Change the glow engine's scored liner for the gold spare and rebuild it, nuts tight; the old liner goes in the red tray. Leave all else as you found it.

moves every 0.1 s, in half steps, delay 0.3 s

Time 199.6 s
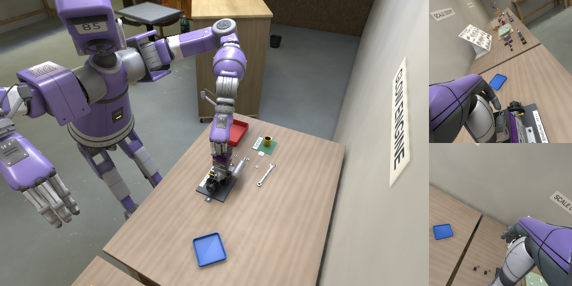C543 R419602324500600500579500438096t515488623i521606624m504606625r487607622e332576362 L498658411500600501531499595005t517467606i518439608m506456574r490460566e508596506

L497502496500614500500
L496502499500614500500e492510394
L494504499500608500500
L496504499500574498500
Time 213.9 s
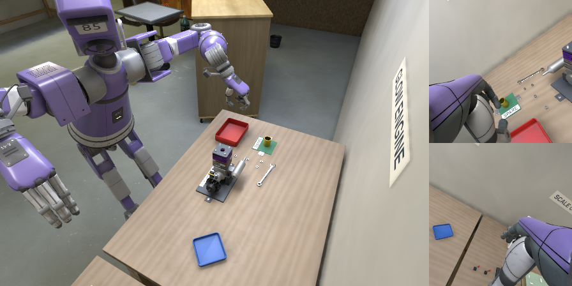C543 R419602324500600500579500438096t515488623i521606624m504606625r487607622e332576362 L519653470500600500412500547026t518480618i516422622m505455592r490462577e482610556

Lt497508498i503496499m500479500r499463503
Lm500493499r500483498
hold
Lt500501500
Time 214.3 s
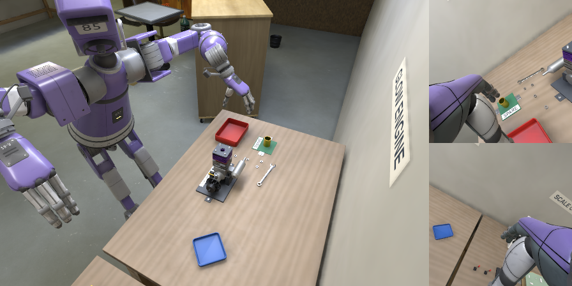C543 R419602324500600500579500438096t515488623i521606624m504606625r487607622e332576362 L519653470500600500412500547096t516510623i519395624m504396625r488401623e482610556

hold
hold
R495504497502502498500
R491510491504506497500
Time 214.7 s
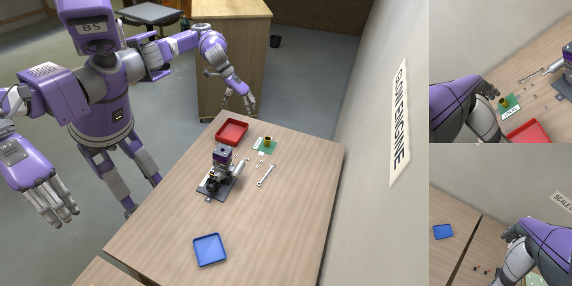C543 R419602324500600500579500438096t515488623i521606624m504606625r487607622e332576362 L519653470500600500412500547096t515512623i521394624m504394625r488393621e482610556

R484518486507510495500
R479526481511512492500
R477538477517514490500e481550491
R479548477518516487500e484558488
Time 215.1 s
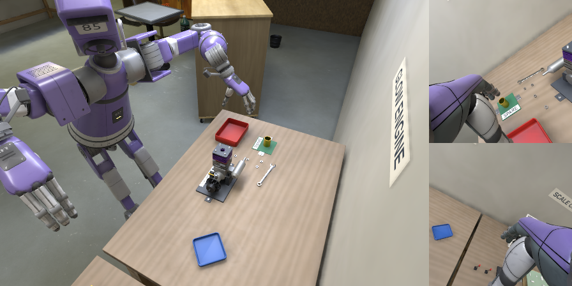C543 R417604323502600503576500435096t515488623i521606624m504606625r487607622e331579362 L520653470500600500412500547096t515512623i521395624m504394625r488393621e482610556

R487558480520518487500
R498570484525518489500
R511580490529516488500
R530586500531512488500e521598473
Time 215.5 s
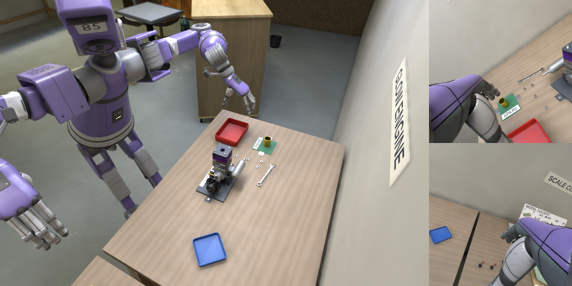C543 R414613318512598515568503427096t515488623i521606624m504606625r487607622e327591359 L519653470500600500412500547096t515512623i521395624m504394625r488393621e482610556

R554588513531508488500e537596473 Le502502498
R574584528531502492500e553588473
R599576545529498494500e577590469
R619560563526492497500e595580471
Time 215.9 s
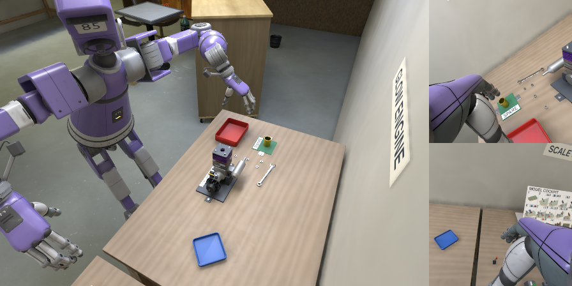C543 R420631319523591534562513423096t515488623i521606624m504606625r487607622e332611354 L519652470500600500412500547096t515512623i521395624m504394625r488393621e482610556

R636552582522488499500e613564473
R645534599514484502500e626548479
R644516612506480503500e633530486
R644502628501478504500e642510493
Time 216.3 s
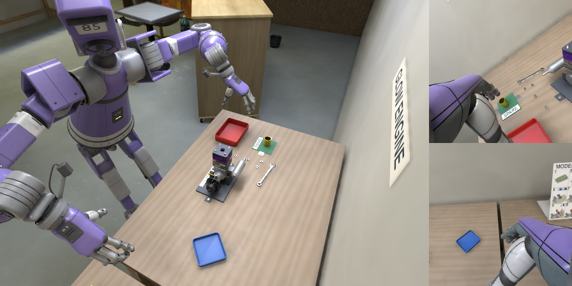C543 R444644333523582553567527430096t515488623i521606624m504606625r487607622e351628347 L519653470500600500412500547096t515512623i521395624m504394625r488393621e482610556

R636490639493476507500e645490500 L500500500
R620480639485478506500e641472511
R606476643479478507500e636458522
R587474634475480505500e623446530
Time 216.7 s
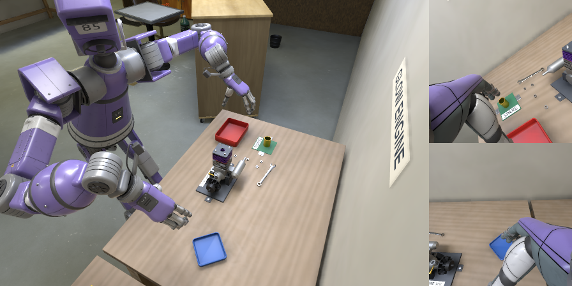C543 R474645358511582556575531442096t515488623i521606624m504606625r487607622e381630346 L520653470500600500412500547096t515512623i521395624m504394625r488393621e482610556

R572476630470482504500e612440537
R559478619466484501500e599438543
R547480607466486499500e585434547
R537484592466490499500e573436549
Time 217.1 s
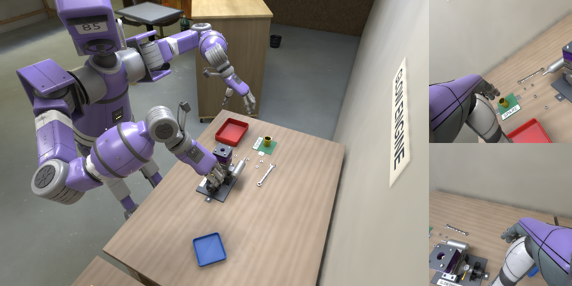C543 R493641386499591541582524448096t515488623i521606624m504606625r487607622e408620352 L519653470500600500412500547096t515512623i521395624m504394625r488393621e482610556

R527486577467492496500e561442548
R519490562471494496500e549452546
R515490548475494495500e538458541
R511494535481496496500e527464533
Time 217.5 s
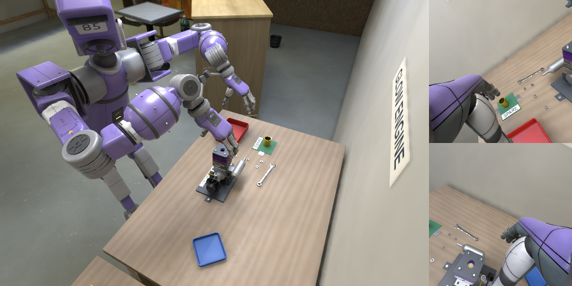C543 R501638405497599517586511451096t515488623i521606624m504606625r487607622e424606362 L520653470500600500412500547096t515512623i521395624m504394625r488393621e482610556

R507496525486498498500
R504498514492498497500
R503500506
hold
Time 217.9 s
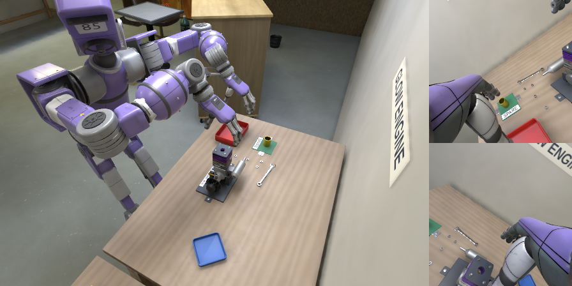C543 R503636413499600501588501452096t515488623i521606624m504606625r487607622e430599369 L519653470500600500412500547096t515512623i521395624m504394625r488393621e482610556

R500500500
hold
Rt500501501i500499501m500498500r500498500 Lt500499500i500501500m500502500r500502500
R500516500t500507501i500493501m500493500r500493500 Lt500493501i500507501m500508500r500508500
R500538500t500511501i500488501m500488500r500488500 Lt500488501i500512501m500513500r500512500
R498560500t500513501i500487501m500488500r500488500 Lt500485501i500514500m500512500r500512500
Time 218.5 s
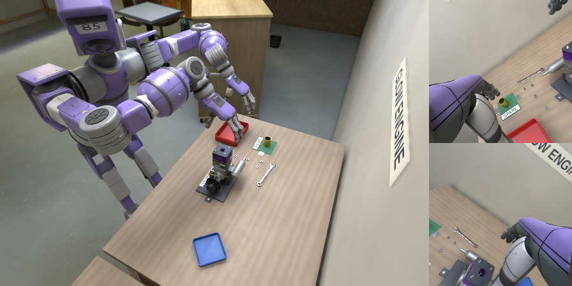C543 R504636414500600500588500453096t515488623i521606624m504606625r487607622e431599370 L519653470500600500412500547096t515512623i521395624m504394625r488393621e482610556

R498572500t500506500i500495500m500495500r500495500e499532496 Lt500487500i500512500m500512500r500512500
R500574500t500505500i500496500m500495500r500495500 Lt500488500i500512500m500512500r500512500
R500560500t500506500m500498500r500497500 Lt500494500i500506500m500511500r500512500
R500550500t500502500i500500499m500499500r500499500 Lt500494500i500505500m500505500r500505500
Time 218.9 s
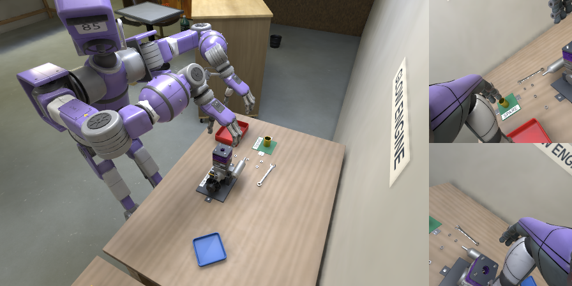C543 R503645414500600500588500453077t515501624i521592626m504594625r488594622e431605369 L519653470500600500412500547075t515498624i521410625m504408625r488407621e482610556

R500544500i500499500m500499500r500499500 Lt500496500i500503500m500504500r500504500
R500542500 Lm500501500
R500540500i500499500 Lt499500500r500501500
R500536500m500499500 Lt500499500i500501500m500501500
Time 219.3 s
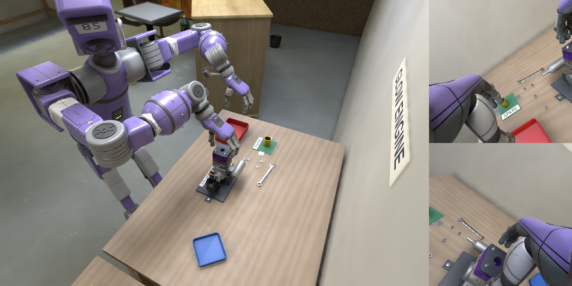C543 R504658414500600500588500453071t515505624i521590625m504591625r488591622e431611369 L519653470500600500412500547055t515488624i521419625m504419625r488419622e482610556

R500530500 Lt500494500i500504500m500502500
R500518500 Lt500499500i500501500m500501500
Li500499500
Lm500499500
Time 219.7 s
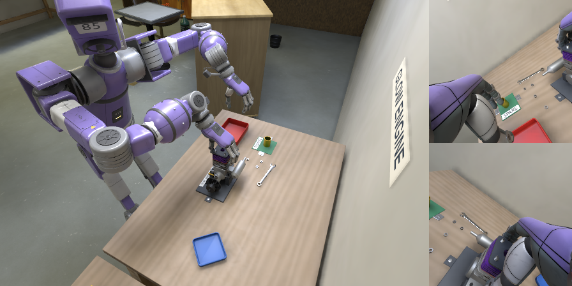C543 R504666414500600500588500453070t515504624i521589625m504590625r488590622e430615369 L519653470500600500412500547051t515486624i521421625m504420625r488420622e482610556

hold
R500500500t500502500i500497500m500498500r500498500
Rt500505500i500494500m500495500r500495500
Ri500494500m500495500r500495500
Rt500505500i500494500m500495500r500495500
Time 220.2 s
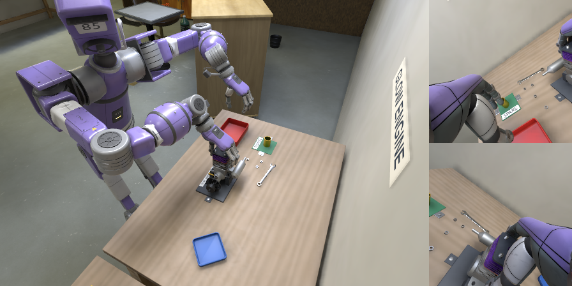C543 R504667414500600500588500453069t515505624i521589625m504589625r488590622e430616369 L519653470500600500412500547050t515486624i521421625m504421625r488420622e482610556

Rt500505500i500495500m500495500r500495500
Ri500495500m500495500r500495500
Rt500504500i500499500m500495500r500495500
Rt500499500m500495500r500495500
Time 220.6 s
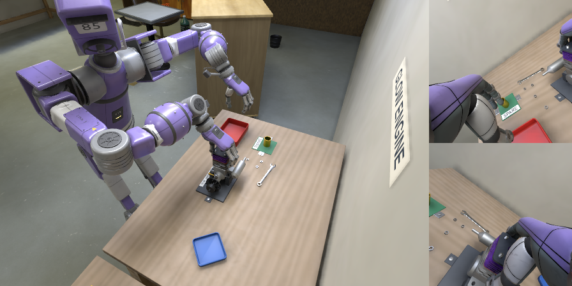C543 R504667414500600500588500453056t515511624i521581625m504583625r488583622e430616369 L519653470500600500412500547050t515486624i521421625m504421625r488420622e482610556

Rt500507500i500496500m500499500r500499500
Rt501518498i500490499m500497499r500498500
Rt501528495i500485498m500494498r500497499
Rm500493498
Rt501527494i499484497m500491498r500496499
hold
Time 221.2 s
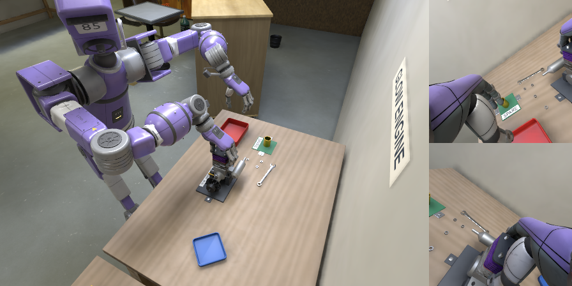C543 R504667414500600500588500453050t515514624i520579625m504579625r487579621e430616369 L519653470500600500412500547050t515486624i521421625m504421625r488420622e482610556

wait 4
R500498500
R500494500
R500486500e504484501
R500474500498500500500
R498460502
R500448500
R500444500
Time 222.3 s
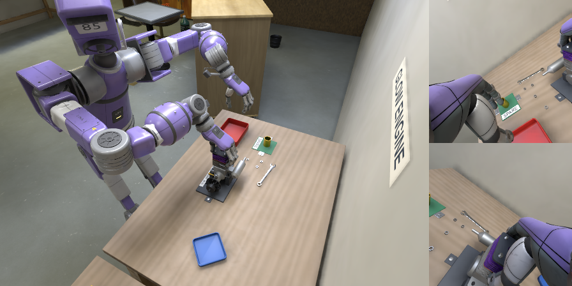C543 R504666414500600500588500453050t516514624i520579625m504579625r487579621e431614369 L520653470500600500412500547050t515486624i521421625m504421625r488420622e482610556

R500440500
R500440500
R500442500e500466502
R498450498e498470500
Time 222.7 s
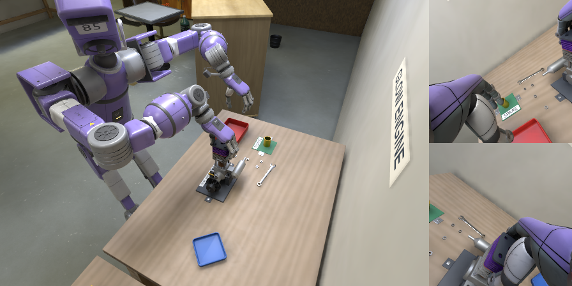C543 R504656414500600500588500453050t516514624i520579625m504579625r487579621e431608369 L520653470500600500412500547050t515486624i521421625m504421625r488420622e482610556

R495454497e496472499
R488468487e488482489
R481478478e481490480
R473488465e470496470
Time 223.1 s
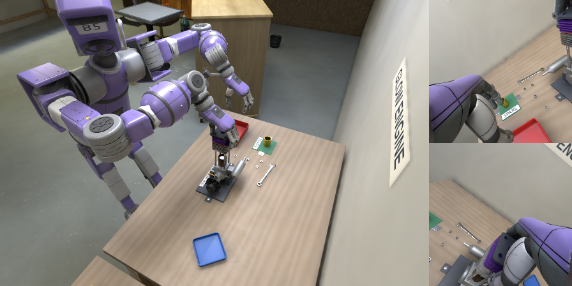C543 R503644413500600499588500453050t516514624i520579625m504579625r487579621e431602369 L520653470500600500412500547050t515486624i521421625m504421625r488420622e482610556

R466494456e463500465 L499498496
R454498446e447504453 L493498479
R445502435t500527495i500484498e434508446 L486498457
R439498425e422506444 L480492428
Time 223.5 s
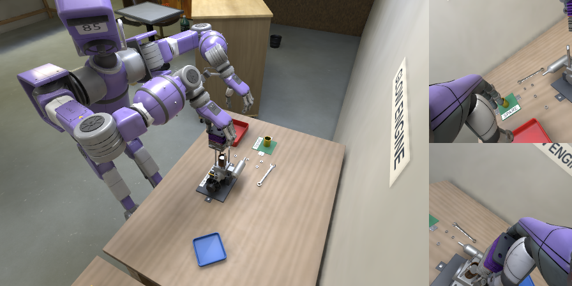C543 R499641408500600499588500453050t516514624i520579625m504579625r487579621e425601363 L520652470500600500412500547050t515486624i521421625m504421625r488420622e482610556

R437498424e416504449 L473492407e571452414
R435500422e411506454 L469494389
R435500422e406506458 L468492381
R437500424e407506466 L466496380
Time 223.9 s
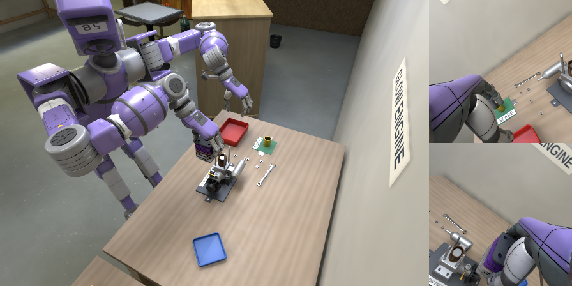C543 R487641394500600499588499453050t515514624i521579625m504579625r487579621e409603352 L516652459500600500412500547050t515486624i521421625m504421625r488420622e493604544

R440498427e412506476 L466496382
R447496437e417506481 L467498391
R454496446500500502500e432504489 L471498403
R466498460e449504493 L478500428
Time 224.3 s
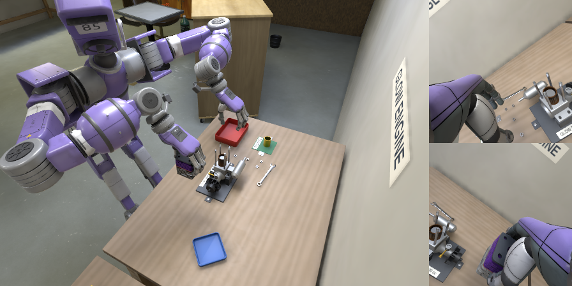C543 R474642378500600500588500453050t515513624i521579625m504579625r487579621e389605344 L510651434500600500412499547050t515486624i521421625m504421625r488420622e506594517

R476500473e465504497 L485500452
R488498485e482502498 L493500475
Re492496499
hold
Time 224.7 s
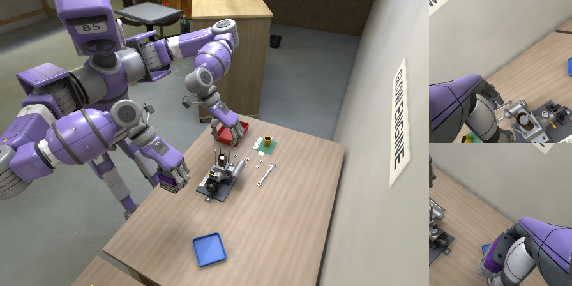C543 R465641368499600500588500453050t515513624i521579625m504579625r487579621e377606342 L504650416500600500412499547050t515486624i521421625m504421625r488420622e508590498

hold
hold
L500500500
L500510500
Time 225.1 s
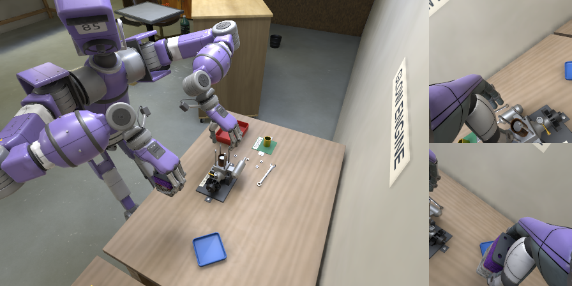C543 R464641366499600500588500453050t515513624i521579625m504579625r487579621e376605342 L504650414500600500412500547050t515486624i521421625m504421625r488420622e508590497

L500530500
L500546500
L500552500
L500548500
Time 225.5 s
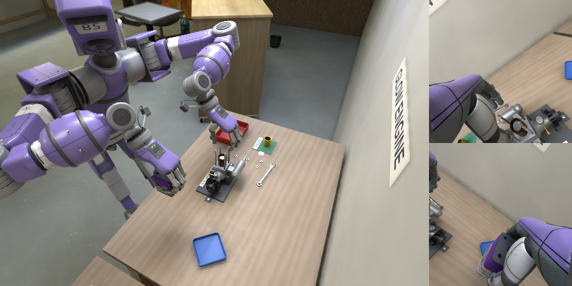C543 R464641366499600500588501453050t515513624i521579625m504579625r487579621e377605342 L504653414500600500412500547050t515486624i521421625m504421625r488420622e508592496

L500542500
L500536500500500498500
L500530500
L500522500
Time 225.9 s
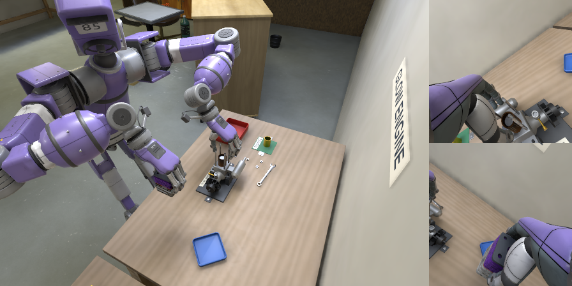C543 R464641366499600500588501453050t515513624i521579625m504579625r487579621e377605342 L504663414500600500412500547050t515486624i521421625m504421625r488420622e509598495

hold
hold
L498500502
hold
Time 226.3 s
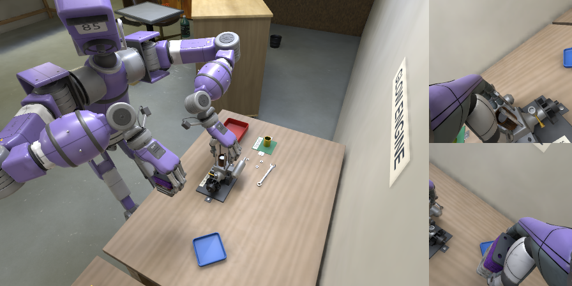C543 R464641366499600500588501453050t515513624i521579625m504579625r487579621e377605342 L504668414500600500412500547050t515486624i521421625m504421625r488420622e509600494

Lt502484500i500510500
L500500500i501510501
Li500510500
Lt501494500i500509500
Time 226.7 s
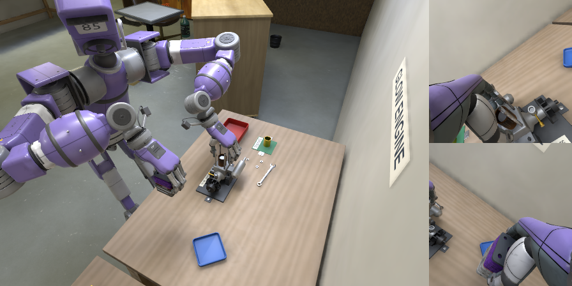C543 R464641366499600500588501453050t515513624i521579625m504579625r487579621e377605342 L504668414500600500412500547046t515482625i521423626m504421625r488420622e509600494

Lt501491499
Lt501488498i500510498
Lt501485496i499511497
hold
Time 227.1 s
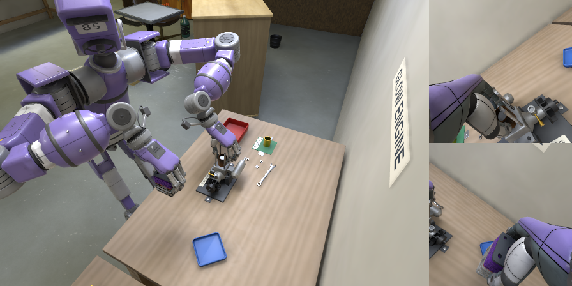C543 R464641366499600500588501453050t515513624i521579625m504579625r487579621e377605342 L504668414500600500412500547032t516473625i521432627m504421625r488420622e510600494

hold
Lt501485496
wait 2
L502486500
L502468500
L502450500e495468505
L502442500
L500440500500500502500
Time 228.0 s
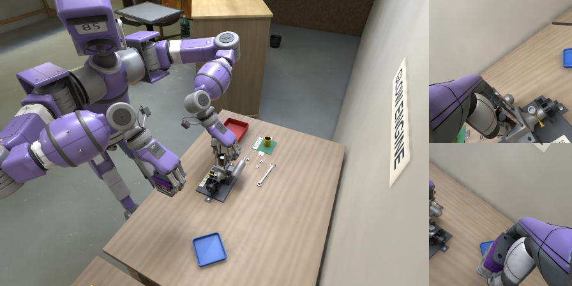C543 R464641366499600500588501453050t515513624i521579625m504579625r487579621e377605342 L504665414500600500412500547031t516473625i521433626m504421625r488420622e509599494

L500440500
L500438500
L501442504
L502456518
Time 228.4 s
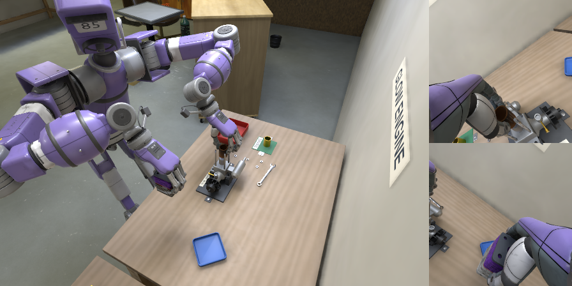C543 R464642366499600500588501453050t515513624i521579625m504579625r487579621e376605343 L504653414500600500412500547031t515472625i521432626m504421625r488420622e508592496

L507470533e493482537
L509486553
L514494573
L517498595
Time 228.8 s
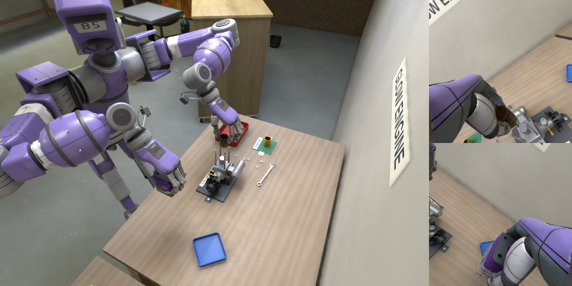C543 R464641366499600500588501453050t515513624i521579625m504579625r487579621e377605343 L504644417500600500412500547031t515471625i521432626m504421625r488420622e507588501

L521506610
L522518616
L522534616
L521554608
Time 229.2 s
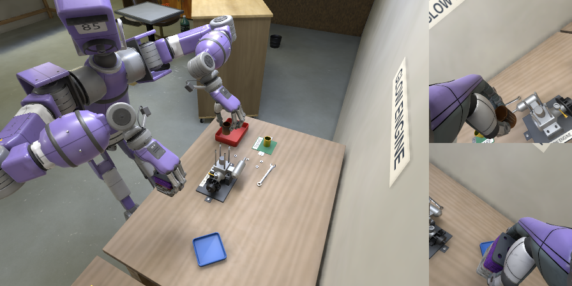C543 R464641366499600500588501453050t515513624i521579625m504579625r487579621e377605342 L508643436500600500412500547031t515471625i521432626m504421625r488420622e504593522

L520570600
L519582592
L516588585
L512582575e429534560
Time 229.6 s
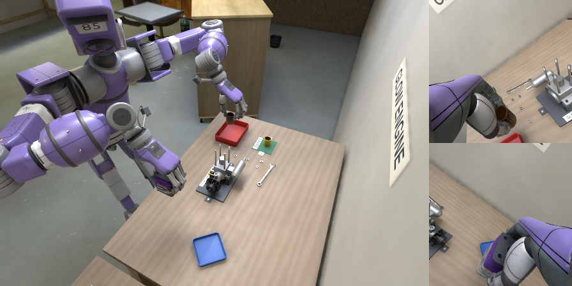C543 R464641366499600500588501453050t515513624i521579625m504579625r487579621e377605342 L513654459500600500412500547031t515471625i521432626m504421625r488420622e492605547

L511570563e441526544
L511554549e456520530
L507538535
L504520518
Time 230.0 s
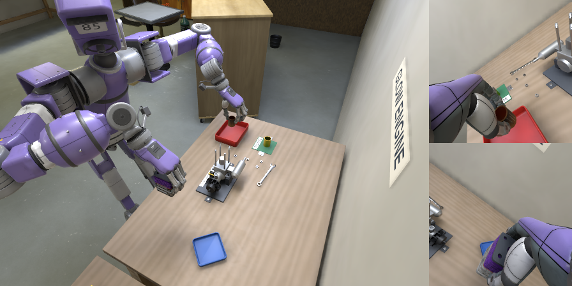C543 R464642366499600500588501453050t515513624i521579625m504579625r487579621e377605342 L515671475499600500412500547031t515471625i521432626m504421625r488420622e477613560

L501506506
hold
hold
L500514498
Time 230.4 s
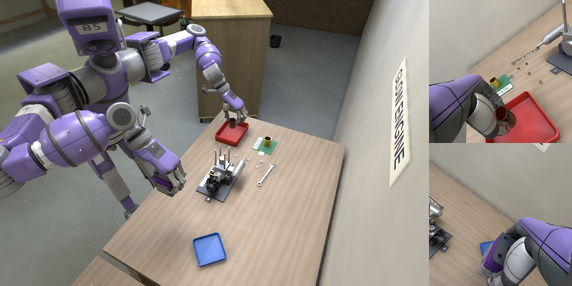C543 R464641366499600500588501453050t515513624i521579625m504579625r487579621e377605342 L516676479499600500412499547031t515471625i521432626m504421625r488420622e473614563

L501530496500500498500
L499534496
L500530498
L500528502
L500526500
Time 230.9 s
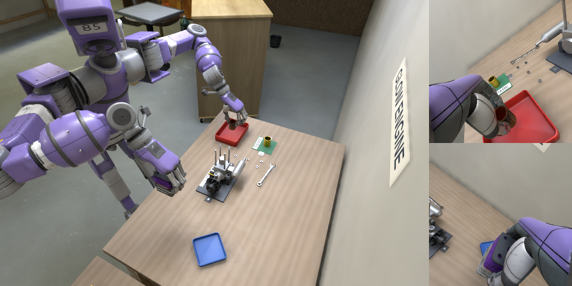C543 R464641366499600500588501453050t515513624i521579625m504579625r487579621e377605342 L517680479500600500412500547031t515471625i521432626m504421625r488420622e475614561

L500526500
L500522500
hold
hold
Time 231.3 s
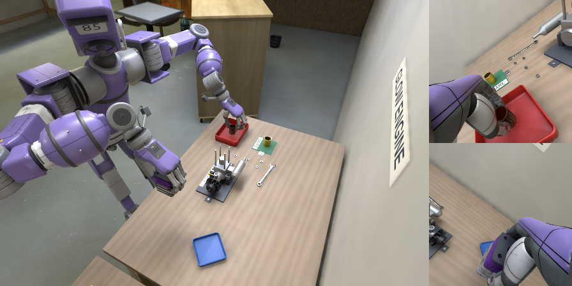C543 R464641366499600500588501453050t515513624i521579625m504579625r487579621e377605342 L517687479500600500412500547031t515471625i521432626m504421625r488420622e477614560

hold
L500500500t500499500i500506499
Lt500501500i500501500
Li500499500m500499500r500499500
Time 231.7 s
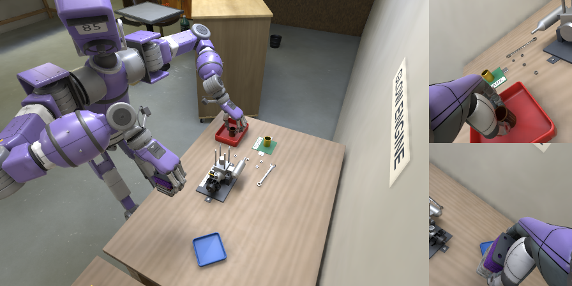C543 R464641366499600500588501453050t515513624i521579625m504579625r487579621e377605342 L517688479500600500412500547031t515471625i521432626m504421625r488420622e478614560

L498498500t500500499i500498500m500498500r500498500
Rt499527494i500484497m501493499r501497501 L498488500t500501500i500497500m500497500r500497500
L500474500t500502500i500497500m500496500r500496500
L500462502t500511500i500489499m500492500r500492500
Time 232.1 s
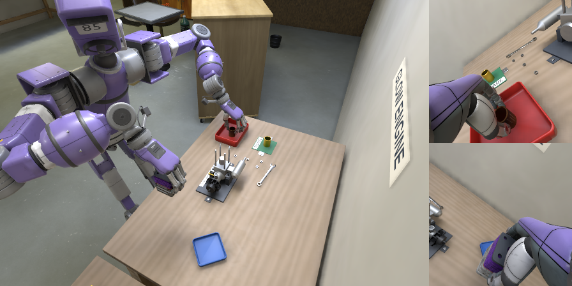C543 R464641366499600500588501453050t515513624i521579625m504579625r487579621e377605342 L517688479500600500412500547034t514474625i521431627m504420625r488419622e478614560

L502456500t501511500i500491499
L508458497i500494499m500497500r500497500
Rt502527494m500492498r500495499 L515462492i500499499m500501500r500502500
L531476488i500501500m500504500r500504500
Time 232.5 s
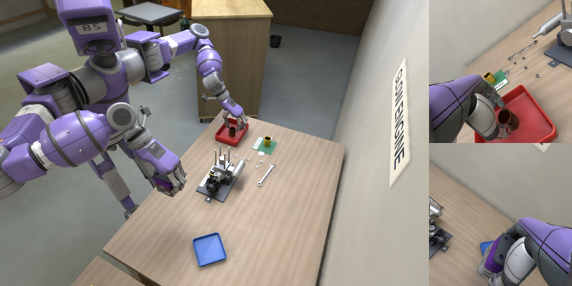C543 R464641366499600500588501453050t513514624i521579625m505580626r488580622e377605342 L516682479500600500412500547047t514480625i521423626m504413625r488413622e475614561

L548488479m500504500r500504500
L565494473m500505500r500504500
L580496465m500504500r500504500
L593496459m500505500r500504500
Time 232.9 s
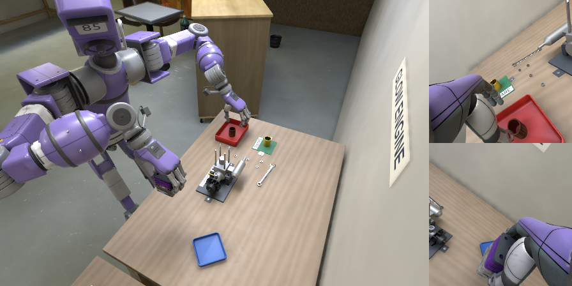C543 R464641366499600500588501453050t514514624i521579625m504580625r488580622e377605342 L521676477500600500412500547054t515486625i521420625m504414625r488414622e479612559

Rt503527495m500492499 L599496456m500503500r500503500
L590494462
L576496467e541482448
L555496476
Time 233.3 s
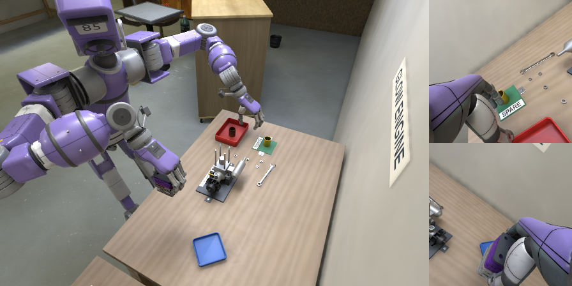C543 R464641366499600500588501453050t514514624i521579625m504579625r488580622e377605342 L539675469500600500412500547051t515486625i521421626m504420625r488419622e491610548

L540496482
L521500493
hold
hold
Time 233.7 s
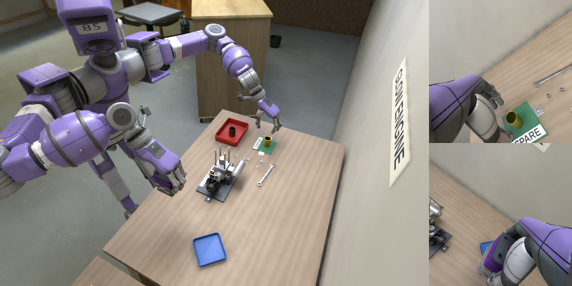C543 R464641366499600500588501453050t516513624i521578625m504579626r488579622e377605342 L554674462500600500412500547050t515486625i521421626m504420625r488420622e498607538

hold
hold
L498518500
L498536500
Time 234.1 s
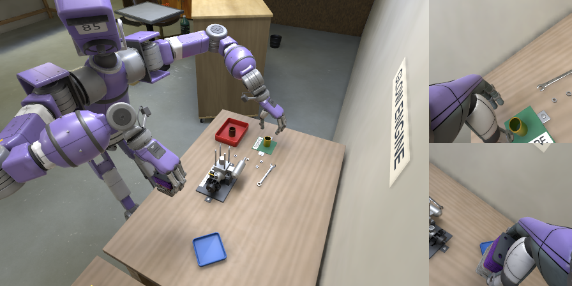C543 R464641366499600500588501453050t516513624i521578625m504579626r488579622e377605342 L555674462500600500412500547050t515486625i521421626m504420625r488420622e498607538

L498544500
L498538500
L498536500
L500534500
